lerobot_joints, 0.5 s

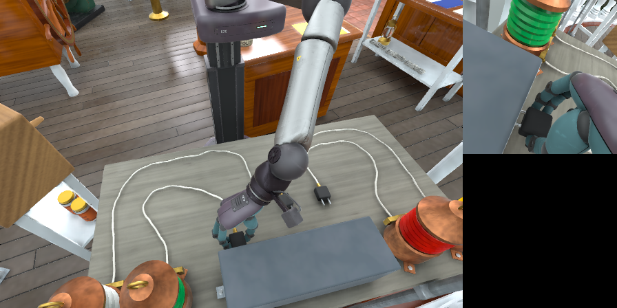R joints -26 92 -58 60 31 38 94, 704 -115 917, 24 -1 -97, -1 -100 1, 29, tips 13 25 124, 23 68 125, 5 69 125, -10 42 56, -22 42 51. Torso joints 879. Base. Camera 884 -146 1477, -61 10 -78, 20 98 -4
{"j1.pos": -26.4, "j2.pos": 92.2, "j3.pos": -58.1, "j4.pos": 60.0, "j5.pos": 31.0, "j6.pos": 38.5, "j7.pos": 94.3, "grip.pos": 30, "thumb_x.pos": 12.8, "thumb_y.pos": 24.6, "thumb_z.pos": 123.9, "index_x.pos": 23.2, "index_y.pos": 68.3, "index_z.pos": 125.3, "middle_x.pos": 4.9, "middle_y.pos": 69.2, "middle_z.pos": 125.0, "ring_x.pos": -10.5, "ring_y.pos": 42.3, "ring_z.pos": 56.1, "little_x.pos": -22.0, "little_y.pos": 41.9, "little_z.pos": 50.5, "t1.pos": 879.2, "forward.pos": 0.0, "left.pos": 0.0, "turn_left.pos": 0.0}

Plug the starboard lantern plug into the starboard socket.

{"j1.pos": -23.8, "j2.pos": 94.7, "j3.pos": -60.0, "j4.pos": 49.9, "j5.pos": 29.9, "j6.pos": 44.4, "j7.pos": 98.0, "grip.pos": 14, "thumb_x.pos": 18.6, "thumb_y.pos": 65.5, "thumb_z.pos": 105.9, "index_x.pos": 20.4, "index_y.pos": 44.8, "index_z.pos": 117.1, "middle_x.pos": 5.0, "middle_y.pos": 48.0, "middle_z.pos": 115.7, "ring_x.pos": -10.7, "ring_y.pos": 42.5, "ring_z.pos": 55.9, "little_x.pos": -21.4, "little_y.pos": 41.5, "little_z.pos": 51.3, "t1.pos": 879.1, "forward.pos": -0.4, "left.pos": -0.2, "turn_left.pos": -0.1}
